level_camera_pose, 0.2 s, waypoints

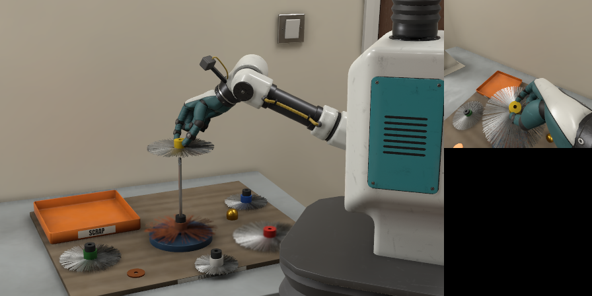R -90 456 1552, -45 85 -29, -54 0 84, 12, tips 15 28 124, 16 66 125, 7 44 64, -10 43 57, -22 42 52. Base. Camera 1468, 0 29 96, 100 0 0
R478614638455585471446500584012t500500500i500500500m500500500r500500500l500500500 B500500500

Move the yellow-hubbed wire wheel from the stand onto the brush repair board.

R479622661453585475454500589000t500510497i501491498
